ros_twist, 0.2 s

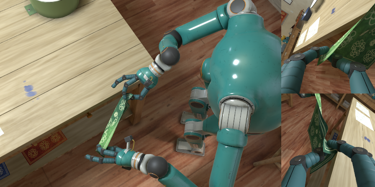R 462 215 976, 55 64 -54, 83 -33 45, 22, tips 0 -3 142, 12 5 142, -12 66 146. L 508 439 974, 90 -14 -42, -42 -53 -73, 22, tips 0 3 142, 12 -5 144, -12 -66 146. Camera 390 662 2124, 2 -38 -92, -97 -22 7

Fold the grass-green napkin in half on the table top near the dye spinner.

right_twist: {linear: {x: 0.049, y: 0.017, z: 0.184}, angular: {x: 0.03, y: 0.01, z: 0.23}}
right_gripper: {position: 0.007}
right_thumb: {thumb_x: 0.000, thumb_y: 0.000, thumb_z: 0.000}
right_index: {index_x: 0.000, index_y: 0.000, index_z: 0.000}
right_middle: {middle_x: 0.000, middle_y: 0.000, middle_z: 0.000}
left_twist: {linear: {x: 0.007, y: 0.026, z: 0.179}, angular: {x: -0.01, y: -0.26, z: 0.37}}
left_gripper: {position: 0.018}
left_thumb: {thumb_x: 0.000, thumb_y: 0.000, thumb_z: 0.000}
left_index: {index_x: 0.000, index_y: 0.000, index_z: 0.000}
left_middle: {middle_x: 0.000, middle_y: 0.000, middle_z: 0.000}
